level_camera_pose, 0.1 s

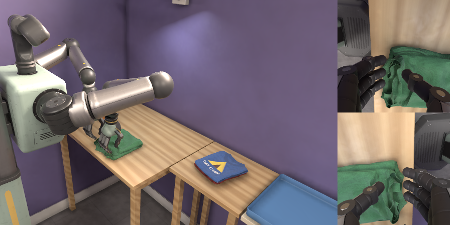R -237 714 1075, -4 100 9, -72 4 -69, 30, tips 0 -25 145, 23 24 147, 0 23 147, -23 23 147. L -343 715 1190, 8 100 -3, 71 -4 70, 25, tips 0 22 145, 23 -21 147, 0 -21 147, -23 -21 147. Base. Camera 788, 3 43 90, 100 -6 0
R441679519496600509428504431030t500500500i500500500m500500500r500500500 L414679548508600497571496570025t500500500i500500500m500500500r500500500 B500500500

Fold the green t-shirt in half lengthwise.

R443673519496600509428503431035t500497500i500503500m500503500r500503500 L414674550508600497571496570031t500504500i500496500m500496500r500496500
